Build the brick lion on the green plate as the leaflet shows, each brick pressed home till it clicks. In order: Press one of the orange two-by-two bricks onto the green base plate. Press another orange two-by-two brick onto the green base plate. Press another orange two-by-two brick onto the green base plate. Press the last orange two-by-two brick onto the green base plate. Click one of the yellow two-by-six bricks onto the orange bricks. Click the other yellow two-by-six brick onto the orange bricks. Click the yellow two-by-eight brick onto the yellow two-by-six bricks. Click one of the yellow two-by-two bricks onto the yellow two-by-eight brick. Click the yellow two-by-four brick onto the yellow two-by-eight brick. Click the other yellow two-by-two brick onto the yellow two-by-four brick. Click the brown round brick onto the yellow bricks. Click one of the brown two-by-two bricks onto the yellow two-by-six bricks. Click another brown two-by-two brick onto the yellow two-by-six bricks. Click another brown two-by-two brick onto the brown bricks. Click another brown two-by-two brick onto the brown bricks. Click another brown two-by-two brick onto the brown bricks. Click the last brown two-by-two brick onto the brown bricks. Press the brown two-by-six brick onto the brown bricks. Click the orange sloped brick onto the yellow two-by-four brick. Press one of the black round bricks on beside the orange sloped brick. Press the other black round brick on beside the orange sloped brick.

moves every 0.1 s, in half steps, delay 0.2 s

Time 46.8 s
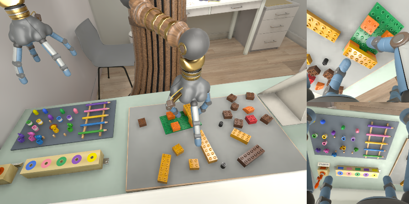C544 R389579394500600500583500444195t500390679i609500679m500609679r391500679e351516491 L519622353501600501400501496054t500537679i644500659m500464679r357500661e478538445

L455510424498518502500i502500498
L453510422496518502500r495500496
L453508418496516502500
L453508416496516502500
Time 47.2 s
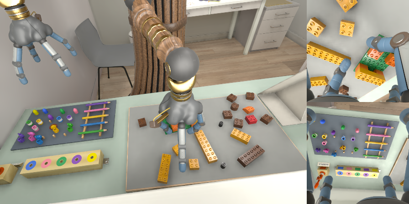C544 R389579394500600500583500444195t500390679i609500679m500609679r391500679e351516491 L511625337501600502400501508054t500537679i644500659m500464679r358500661e481537435

L453508414496516500500r499500499
L461508427496512500500
L472508449496506500500
L485506473
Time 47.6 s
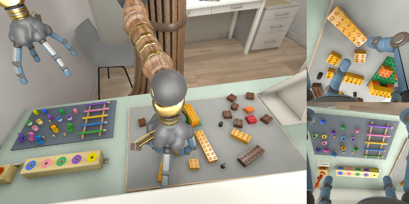C544 R389579394500600500583500444195t500390679i609500679m500609679r391500679e351516491 L499627317500600501402500521054t500537679i644500659m500464679r354500657e477528413

L494500490
hold
hold
L498502502i502500498m500501500
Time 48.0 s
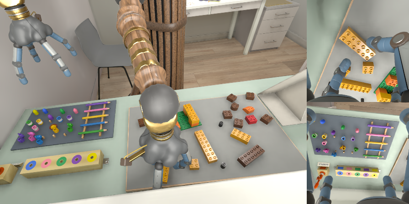C544 R389579394500600500583500444195t500390679i609500679m500609679r391500679e351516491 L497629311500600500403500522054t500537679i644500659m500464679r354500657e478526409

L498514504t500495500m500505500
L498528506
L498530506m500505500
L500524504t500495500m500505500
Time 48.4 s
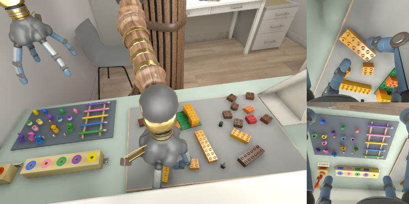C544 R389579394500600500583500444195t500390679i609500679m500609679r391500679e351516491 L496630311500600500403500522052t500536679i644500660m500465679r354500657e478526409

L500514502m500505500
L500506502t500495500m500505500
Lt500495500m500505500
Lt500495500m500505500
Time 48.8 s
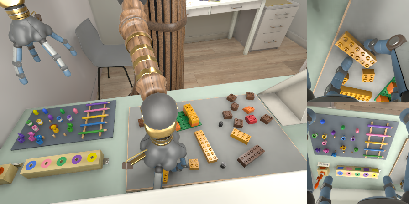C544 R389579394500600500583500444195t500390679i609500679m500609679r391500679e351516491 L496636312500600500402500522039t500529679i643500660m500471679r354500657e480526408

L500498504t500495500m500506500
L500494504500498500500t500495500m500506500
L502478510t500495498i502500498m500508496r501500501e486498505
L505462520500496500500t500486491i499500501m500523486r505500504e483506523
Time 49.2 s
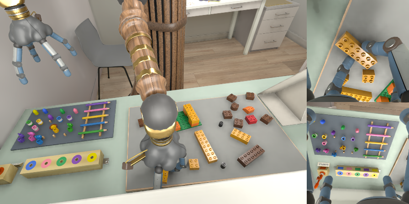C544 R389579394500600500583500444195t500390679i609500679m500609679r391500679e351516491 L496636312500600500402500522029t500524679i643500660m500476680r354500657e480526408

L510458546500488500500t500477485i495500504m500535475r507500506e494524554
L515462572500480500500t500474483i492500506m500536474r508500506
L517474581500478500500i491500507m500536475r508500506
L517486579502478500500i492500506r508500506
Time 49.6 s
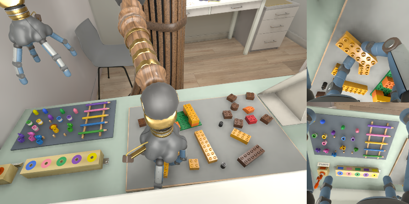C544 R389579393500600500583500444195t500390679i609500679m500609679r391500679e351516491 L497630316500600500402500518025t500523678i642500662m500478678r358500661e477529415

L519494575502478500500i492500505r508500505
L517496571502478502500i494500504r508500505e490510556
L517496571502478502500i495500503r508500505e458492546
L515494575502478500500i494500504r508500505e435480536
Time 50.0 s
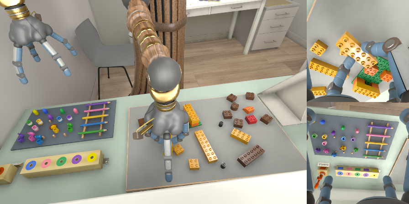C544 R389579394500600500583500444195t500390679i609500679m500609679r391500679e351516491 L501626333501600499400501501025t500523678i631500669m500478678r367500668e480537435

L517498587504476500500i495500503r508500505e438478544
L520502599504474500500r509500504
L519510583504482498500
L512518556502492498500i499500500r505500502
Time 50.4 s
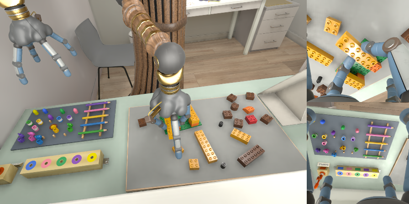C544 R389579394500600500583500444195t500390679i609500679m500609679r391500679e351516490 L505625349500600498401499484025t500523678i625500674m500478678r376500673e469534446

L507514528
L502506510i498500501r502500501
Li497500501
hold
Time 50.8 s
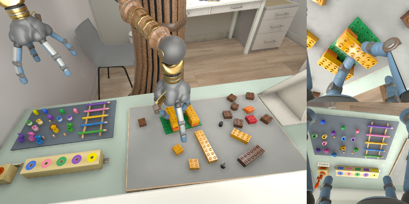C544 R389579394500600500583500444195t500390679i609500679m500609679r391500679e351516491 L507628362500600498403500476025t500523678i622500674m500478678r383500676e464532454

L500500502502500500500
L500500500502500502500i496500501m500535476
L502502498
L502506498500500502500
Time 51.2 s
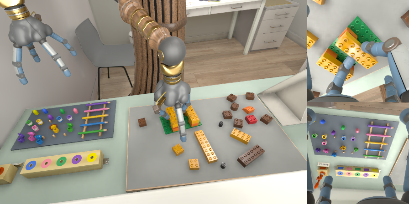C544 R389579394500600500583500444195t500390679i609500679m500609679r391500679e351516491 L507628362500600500403500476025t500523678i619500676m500478678r384500677e464532453

L502506500
L504504504
L504502508
L502502504
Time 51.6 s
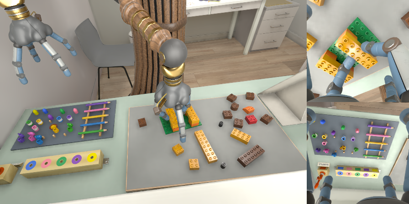C544 R389579394500600500583500444195t500390679i609500679m500609679r391500679e351516491 L507629361499600500403499476024t500523678i615500677m500478678r384500677e465532452

L498500498
L498502498
L502506502
L504510504
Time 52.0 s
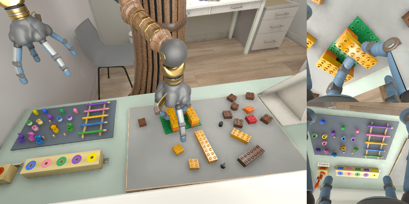C544 R389579394500600500583500444195t500390679i609500679m500609679r391500679e351516491 L508629362499600500403499476025t500522678i615500677m500478678r384500677e465532452

L502514504
hold
hold
L504518502
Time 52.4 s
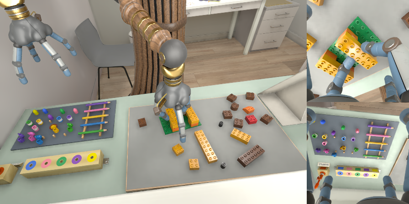C544 R389579394500600500583500444195t500390679i609500679m500609679r391500679e351516491 L507630361499600500403499476024t500522678i615500677m500478678r384500677e465532452

L504522502
L502524504
L504526504
hold
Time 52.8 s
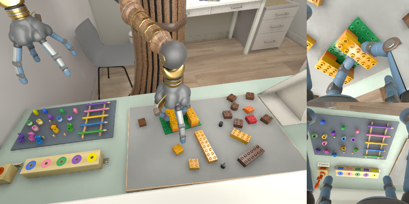C544 R389579394500600500583500444195t500390679i609500679m500609679r391500679e351516491 L507631361499600500403499476024t500522677i615500677m500478678r384500677e465533452

hold
hold
L502512502t500487493m500519490
L502504504t500499500m500501500e506504502
L502502504t500501500m500499500
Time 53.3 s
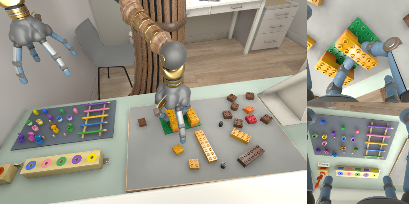C544 R389579394500600500583500444195t500390679i609500679m500609679r391500679e351516490 L507631361499600500403499476024t500522677i615500677m500479677r384500677e465533452

Lt500501500m500499500
L502500502t500501499m500499499
L502494502t500502499i502500499m500498499r498500499
L502478502t500510500i513500493m500490500r486500493
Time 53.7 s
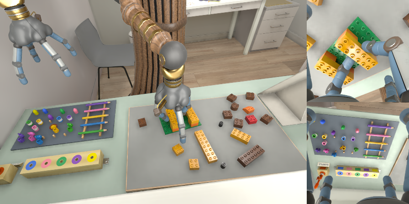C544 R389579394500600500583500444195t500390679i609500679m500609679r391500679e351516491 L507631362499600500403499476029t500525678i615500677m500476678r384500677e466533453

L504462500t500513500i517500491m500488501r479500489
L512456492500502502500t500509501i522500487m500490502r480500488
L521462479500506500500r485500489
L540482458500514500500i511500492r491500492e551524470
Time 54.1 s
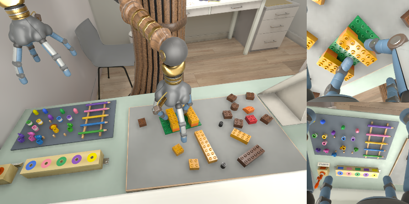C544 R389579394500600500583500444195t500390679i609500679m500609679r391500679e351516491 L508627361499600500403499476045t500534678i625500672m500469677r373500671e464532453

L558504442500520500500i508500494m500499500r489500490e580534455
L564514440500522500500i506500495m500499500e586530451
L562514440498520500500r491500492e586524455
L554514448496518500500i501500499r492500493e581520461
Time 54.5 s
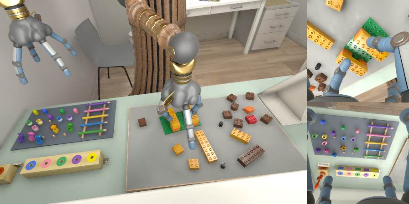C544 R389579394500600500583500444195t500390679i609500679m500609679r391500679e351516491 L515622353500600501401500485053t500537679i642500661m500464679r362500664e474536447

L546514458496516500500i503500497r495500496e557510462
L539510463496514500500r496500496
L537510463498512500500r499500499e506488444
L533512465498508500500e496486442
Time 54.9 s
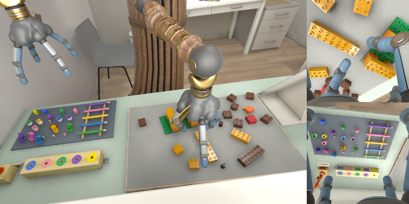C544 R390579394500600500583500444195t500390679i609500679m500609679r391500679e351516491 L528626340500600501400500501054t500537679i643500660m500464679r354500658e491540435

L527512471e498488456
L515506485
hold
hold
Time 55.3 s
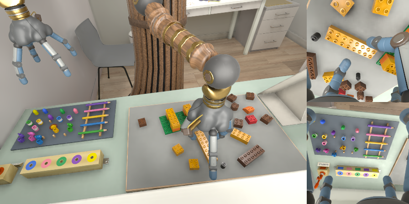C544 R389579393500600500583500444195t500390679i609500679m500609679r391500679e351516491 L535629333500600501400500505054t500537679i643500660m500464679r353500657e491538425

hold
L498514504t500497500i503500497m500503500
L496530506t500496500m500504500
L498532506t500496500m500504500
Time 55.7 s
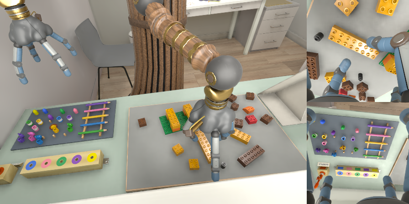C544 R389579394500600500583500444195t500390679i609500679m500609679r391500679e351516491 L535629333500600500400500505054t500537679i643500660m500464679r354500657e491538426

L500524502t500496500i503500497m500504500
L500514502t500496500m500504500
L500504502t500496500m500504500
L498502504t500496500m500505500
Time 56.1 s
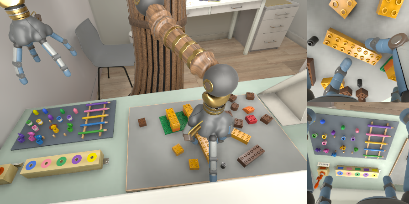C544 R389579394500600500583500444195t500390679i609500679m500609679r391500679e351516491 L535636333500600500400500505044t500532679i642500661m500468679r354500657e492538425

Lt500496500m500505500
L500498502t500496500m500505500
L500492502t500496500m500505500
L500474502t500496500m500505500
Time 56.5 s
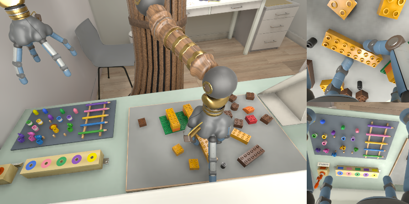C544 R389579394500600500583500444195t500390679i609500679m500609679r391500679e351516491 L535636334500600500400500505034t500527679i642500661m500473679r354500657e492538425

L500456502500502500500t500496498m500507497r501500501
L498448504500514500500t500487492i501500499m500521487r504500504
L496450508500528500500t500478486i497500503m500533477r507500506
L495462514500534500500t500475484i493500505m500535475r509500507
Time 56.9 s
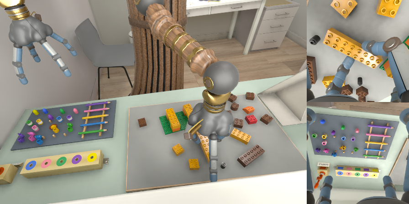C544 R389579394500600500583500444195t500390679i609500679m500609679r391500679e351516491 L535630333500600500400500507029t500525679i642500661m500476679r354500657e492539427

L491474520500536500500i492500506m499534477r510500508
L487482525500538502500i492500506m497533478r507500505
L485488529500538502500i492500505r504500503
L485494531500536500500i493500505e535512539
